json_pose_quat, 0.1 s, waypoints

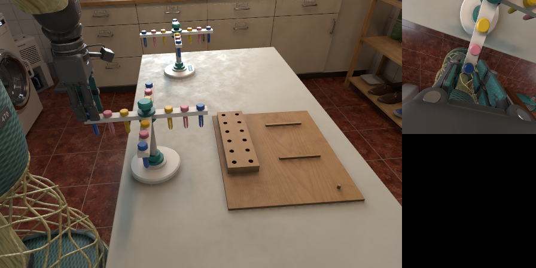R 402 -3 206, 0 0 -100, 1 -100 0, 30. Base. Camera 624 -602 573, 6 78 -62, 99 -10 -2
{"arm": {"position": [0.402, -0.003, 0.206], "rotation": [0.001, 1.000, 0.003, 0.002], "gripper": 0.030}, "base": [0.000, 0.000, 0.000]}

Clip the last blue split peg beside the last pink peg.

{"arm": {"position": [0.403, -0.003, 0.208]}, "base": [0.001, 0.000, 0.001]}
